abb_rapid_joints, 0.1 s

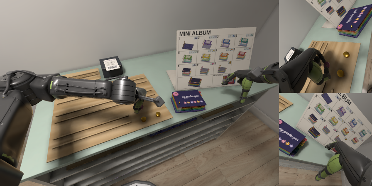R joints 85 73 -79 101 78 -62 19, 521 -366 897, 0 0 -100, 98 19 0, 96, tips 15 -11 123, 24 104 125, 7 106 126, -10 40 66, -21 39 59. L joints 84 32 -90 122 47 -83 80, 438 39 836, 0 1 -100, -98 22 0, 9, tips 17 -29 107, 18 -63 108, 6 -44 68, -10 -41 61, -21 -40 55. Torso joints 306. Base. Head 6 46. Camera 102 7 1276, 69 7 -72, 10 -100 0
T_ROB_R: MoveAbsJ [85.1,72.8,-78.6,100.8,78.0,-61.5,19.2], vmax, fine, tool0;
T_ROB_R: g_MoveTo 96.0;
T_ROB_R: Set_thumb [14.7,-11.4,123.2];
T_ROB_R: Set_index [23.7,104.0,124.9];
T_ROB_R: Set_middle [6.6,105.6,125.9];
T_ROB_R: Set_ring [-9.8,40.5,66.3];
T_ROB_R: Set_little [-21.0,39.0,59.4];
T_ROB_L: MoveAbsJ [83.7,31.8,-89.7,122.0,47.4,-83.0,79.5], vmax, fine, tool0;
T_ROB_L: g_MoveTo 8.9;
T_ROB_L: Set_thumb [17.5,-29.4,106.5];
T_ROB_L: Set_index [17.7,-63.0,107.9];
T_ROB_L: Set_middle [6.5,-43.7,67.7];
T_ROB_L: Set_ring [-9.7,-41.1,60.6];
T_ROB_L: Set_little [-21.1,-40.3,55.0];
Set_torso [305.7];
Set_base [0.0,0.0,0.0];
Set_head [5.7,45.8];

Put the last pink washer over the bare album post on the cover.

T_ROB_R: MoveAbsJ [85.4,72.8,-78.5,100.7,78.2,-61.8,19.0], vmax, fine, tool0;
T_ROB_R: Set_thumb [14.8,-11.5,123.5];
T_ROB_R: Set_index [23.8,104.7,124.7];
T_ROB_R: Set_middle [6.6,105.2,125.8];
T_ROB_R: Set_ring [-9.8,40.5,66.4];
T_ROB_R: Set_little [-21.6,38.7,59.5];
T_ROB_L: MoveAbsJ [88.1,27.4,-86.7,119.2,53.4,-85.9,78.7], vmax, fine, tool0;
T_ROB_L: g_MoveTo 6.1;
T_ROB_L: Set_thumb [17.3,-30.9,105.3];
T_ROB_L: Set_index [18.1,-60.6,106.7];
T_ROB_L: Set_middle [6.4,-43.7,67.5];
T_ROB_L: Set_ring [-9.8,-41.3,59.8];
T_ROB_L: Set_little [-20.7,-40.3,55.0];
Set_torso [303.3];
